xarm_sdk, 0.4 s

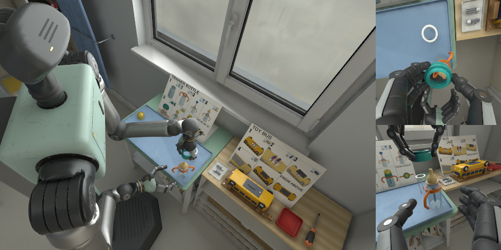R 343 6 123, 94 24 -23, 25 -97 0, 88, tips 0 -55 145, 23 51 147, 0 51 147, -23 50 147. L 451 75 203, 0 0 -100, 39 -92 0, 49, tips 0 33 144, 23 -24 147, 0 -33 146, -23 -23 147. Base. Camera 267 -426 1139, 20 58 -79, 97 -24 7
right.set_servo_cartesian([342.7, 5.7, 123.1, -179.3, -76.5, 13.6])
right.set_gripper_position(591)
right.move_thumb(0.0, -54.7, 145.3)
right.move_index(23.0, 51.1, 146.8)
right.move_middle(0.0, 50.7, 147.0)
right.move_ring(-23.0, 49.7, 146.9)
left.set_servo_cartesian([451.3, 75.4, 203.3, 180.0, 0.2, 22.9])
left.set_gripper_position(328)
left.move_thumb(0.0, 33.5, 144.4)
left.move_index(23.0, -24.2, 146.5)
left.move_middle(0.0, -33.0, 146.4)
left.move_ring(-23.0, -22.9, 146.5)
base.move(0.0, 0.0, 0.0)

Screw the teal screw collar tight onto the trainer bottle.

right.set_servo_cartesian([380.0, 40.6, 75.1, -179.2, -78.4, 12.3])
right.set_gripper_position(546)
right.move_thumb(0.0, -50.7, 145.3)
right.move_index(23.0, 47.3, 146.8)
right.move_middle(0.0, 46.8, 147.0)
right.move_ring(-23.0, 47.7, 146.8)
left.set_servo_cartesian([431.5, 49.4, 185.3, 179.9, 0.5, 27.4])
left.set_gripper_position(228)
left.move_thumb(0.0, 5.2, 134.7)
left.move_index(23.0, -7.4, 141.6)
left.move_middle(0.0, -16.0, 142.4)
left.move_ring(-23.0, -6.3, 141.5)
